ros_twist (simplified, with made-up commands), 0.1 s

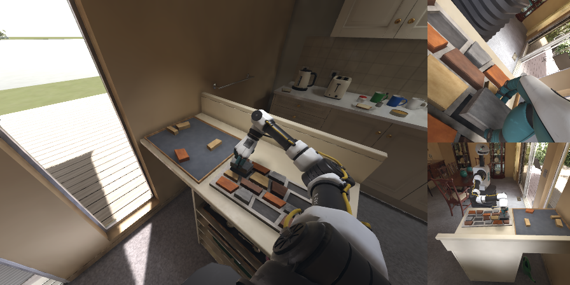R 380 -480 953, 19 4 -98, -25 97 -1, 52, tips 15 13 125, 24 79 126, 6 79 126, -10 43 56, -22 42 51. Base. Head -38 36. Camera 78 -60 1463, 62 -49 -61, -61 -79 2

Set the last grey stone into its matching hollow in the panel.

twist: {linear: {x: -0.004, y: 0.005, z: -0.054}, angular: {x: 0.00, y: 0.00, z: 0.00}}
gripper: {position: 0.037}
thumb: {thumb_x: 0.000, thumb_y: 0.000, thumb_z: 0.000}
index: {index_x: 0.000, index_y: 0.000, index_z: 0.000}
middle: {middle_x: 0.000, middle_y: 0.000, middle_z: 0.000}
ring: {ring_x: 0.000, ring_y: 0.000, ring_z: 0.000}
little: {little_x: 0.000, little_y: 0.000, little_z: 0.000}
cmd_vel: {linear: {x: 0.000, y: 0.000}, angular: {z: 0.00}}
head: {pan: 0.00, tilt: 0.00}
